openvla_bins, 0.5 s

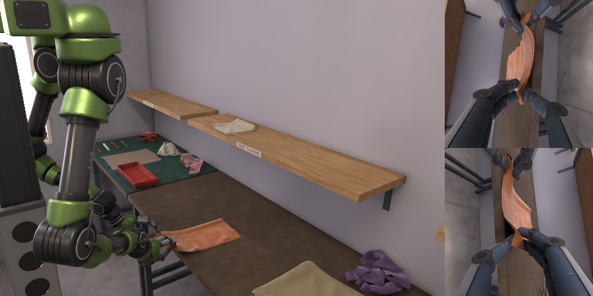R -193 368 1298, 50 4 86, 30 -95 -13, 0, tips 0 -6 146, 12 6 147, -12 5 148. L -267 334 1393, 93 26 25, -30 95 12, 0, tips 0 8 147, 12 -7 148, -12 -8 147. Base. Camera 1607, 0 -94 -33

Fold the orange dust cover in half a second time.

111 122 110 120 125 138 0 128 128 128 128 128 128 128 128 128 110 121 109 122 124 138 1 128 128 128 128 128 128 128 128 128 128 128 128
